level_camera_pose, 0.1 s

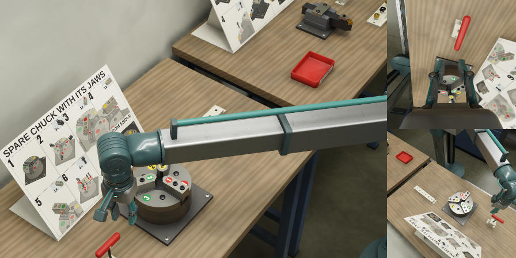R -176 1199 870, 1 100 0, -95 1 32, 32. Base. Camera 1390, 0 72 70, 100 1 0
R456800468501600500405501532032 B500500500

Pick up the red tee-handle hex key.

R447803458500600500418500557032
